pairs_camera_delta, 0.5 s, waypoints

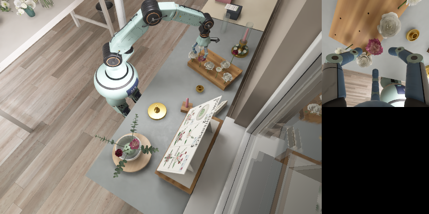R 290 -388 1396, 8 50 86, -67 67 -33, 70, tips 0 -43 146, 38 21 146, -37 22 146. Base. Camera 1236, -7 -50 -87

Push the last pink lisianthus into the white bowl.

position x=+2 y=+27 z=+50 grip=-1 thumb thumb_x=+0 thumb_y=+0 thumb_z=+0 index index_x=-1 index_y=+0 index_z=+0 middle middle_x=+0 middle_y=+0 middle_z=+0
